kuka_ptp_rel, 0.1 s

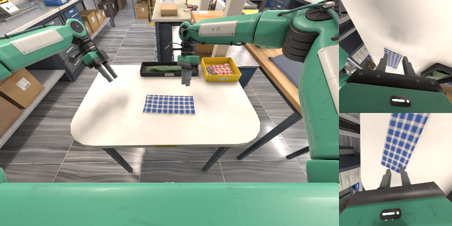R joints 108 15 -119 69 -45 92 109, 618 -78 100, -44 2 -90, 81 44 -39, 27. L joints 98 48 -98 77 131 -90 120, 627 273 124, -30 -50 -81, 95 -6 -31, 42. Torso joints 525. Base. Head 0 52. Camera 131 1 489, 61 0 -79, 0 -100 0

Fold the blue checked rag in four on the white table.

R: PTP_REL {A1 0.24, A2 0.07, A3 0.75, A4 1.62, A5 -1.40, A6 -1.67, A7 -2.19}
L: PTP_REL {A1 1.61, A2 1.67, A3 -0.88, A4 1.15, A5 -1.32, A6 0.11, A7 -1.85}
L: GRIP(46.0)
SET_torso({t1 1.1})
